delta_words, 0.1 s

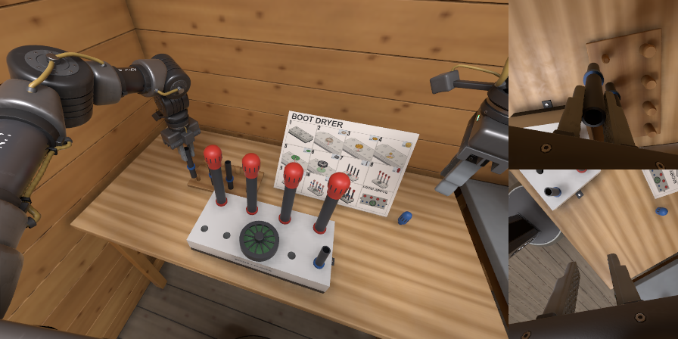R 318 273 237, 0 100 0, 65 0 76, 34. L -230 518 560, 0 100 0, 66 0 75, 21. Base. Camera 696, 0 73 69, 100 0 0

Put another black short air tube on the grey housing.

R left 1 up 1 near 1 L left 9 up 12 near 51 tipaway 1 cw 2 tipright 2 close 21 B500500500
